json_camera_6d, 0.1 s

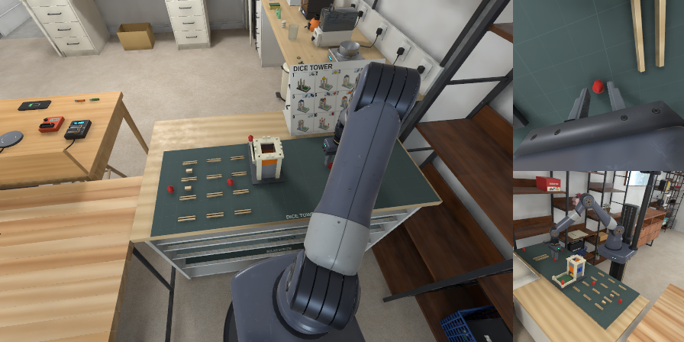R 307 -36 904, 0 59 80, 99 -10 8, 35. Base. Camera 747, 0 -60 -80
{"arm": {"position": [0.307, -0.036, 0.904], "rotation": [-0.131, -0.797, 0.590, 0.991, -0.104, 0.078], "gripper": 0.035}, "base": [0.000, 0.000, 0.000]}

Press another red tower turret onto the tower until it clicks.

{"arm": {"position": [0.307, -0.030, 0.913], "rotation": [-0.131, -0.798, 0.588, 0.991, -0.105, 0.078], "gripper": 0.035}, "base": [0.000, 0.000, 0.000]}
